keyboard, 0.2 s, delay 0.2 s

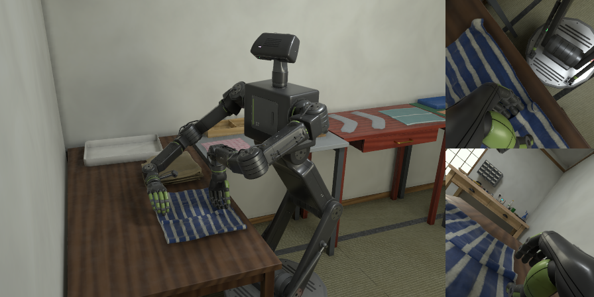R -245 857 1472, 21 78 -59, 26 -62 -74, 42, tips 14 19 125, 21 75 125, 4 75 125, -13 76 122, -28 78 109. L 6 855 1522, 23 74 -63, 24 -67 -70, 43, tips 15 -18 124, 21 -76 126, 4 -76 125, -13 -76 122, -28 -78 109. Base. Camera 899, 0 37 93, 100 1 0

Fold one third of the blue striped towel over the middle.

R> d5 r2 s2 i6 j2 L> a2 s2 i6 j2
